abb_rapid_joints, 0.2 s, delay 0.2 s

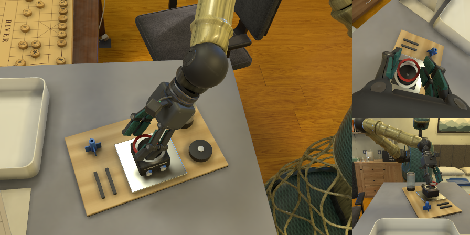R joints 130 36 57 118 -100 -54 -109, 751 -55 122, 57 14 -81, 25 -97 0, 56. Torso joints 475. Camera 808 364 813, -17 -55 -81, -98 21 7
MoveAbsJ [130.3,35.7,57.1,117.8,-99.7,-53.6,-108.9], vmax, fine, tool0;
g_MoveTo 56.4;
Set_torso [475.2];

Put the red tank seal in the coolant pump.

MoveAbsJ [129.9,36.1,56.0,119.6,-101.6,-53.2,-106.9], vmax, fine, tool0;
g_MoveTo 50.7;
